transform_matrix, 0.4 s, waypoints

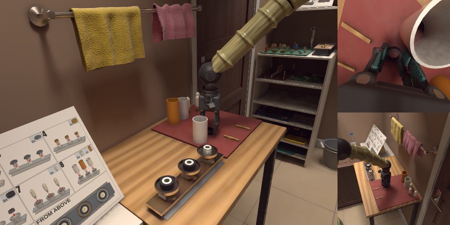R 756 -218 868, 0 0 -100, 98 19 -1, 37. Camera 444 556 1315, 50 -76 -41, -85 -53 -6
matrix: -0.187 0.982 -0.005 0.756 0.982 0.187 -0.005 -0.218 -0.004 -0.005 -1.000 0.868; gripper: 0.037

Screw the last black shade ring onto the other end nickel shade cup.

matrix: -0.187 0.982 -0.004 0.756 0.982 0.187 -0.006 -0.219 -0.005 -0.005 -1.000 0.881; gripper: 0.026
